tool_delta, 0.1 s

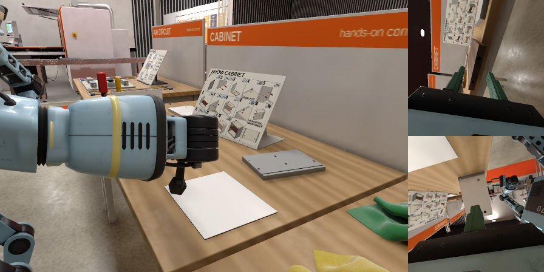R -99 214 564, -42 35 84, -89 1 -45, 0. L -509 368 1008, 89 11 43, -10 99 -4, 50. Base. Camera 1139, 0 33 94, 100 -1 0

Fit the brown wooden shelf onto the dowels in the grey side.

R500500500 L501500522512500499500 B500500500
